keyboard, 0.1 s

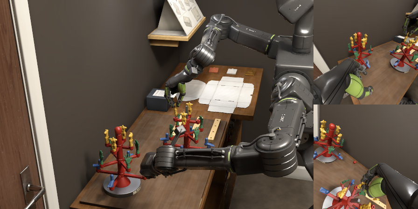R 54 674 1482, 0 100 1, -96 -1 28, 2, tips 14 39 124, 24 55 126, 6 56 125, -10 42 56, -22 42 51. L 2 761 1153, 35 79 50, 82 0 -57, 23, tips 15 -20 125, 15 -73 125, 7 -43 74, -10 -41 66, -22 -39 60. Base. Camera 926, -1 42 91, 100 3 0

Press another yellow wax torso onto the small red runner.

R> a1 f1 s1 i1 e1 x2
